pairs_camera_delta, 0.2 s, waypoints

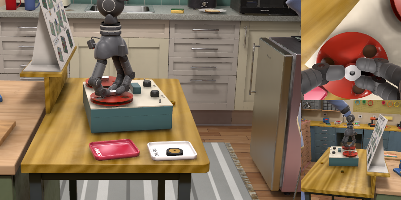R -114 -16 1465, -2 96 29, 63 -22 75, 15, tips 0 -20 158, 15 17 160, -15 17 160. Base. Camera 512, 2 -96 -29

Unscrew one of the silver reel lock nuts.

position x=+1 y=+1 z=-1 rotation rx=+0.3 ry=-25.9 rz=-7.7 grip=-14 thumb thumb_x=+0 thumb_y=+4 thumb_z=-2 index index_x=+0 index_y=-4 index_z=-2 middle middle_x=+0 middle_y=-3 middle_z=-2 | base forward=+0 left=+0 turn_left=+0.0
